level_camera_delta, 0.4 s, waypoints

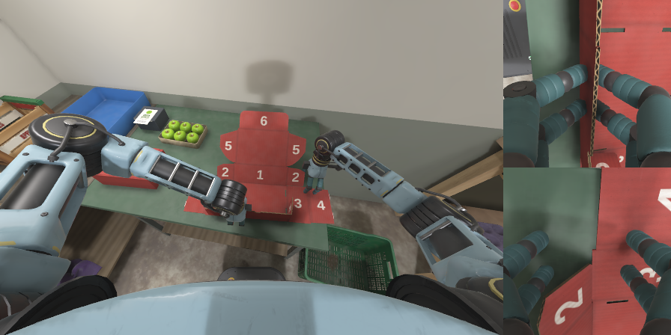R 240 613 351, -4 99 -10, -9 -10 -99, 66, tips 19 -41 131, 19 42 131, -19 41 131, -19 -41 131. L -47 579 210, 2 98 19, 7 -19 98, 0, tips 19 8 128, 19 -6 127, -19 -6 128, -19 8 128. Base. Head 0 55. Camera 639, 0 82 57, 100 0 0

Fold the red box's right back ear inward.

R466474446504500508498t500501500i500499500m500499500r500501500 L500507500500500500500t500493497i500512495m500512495r500486493 B500500500
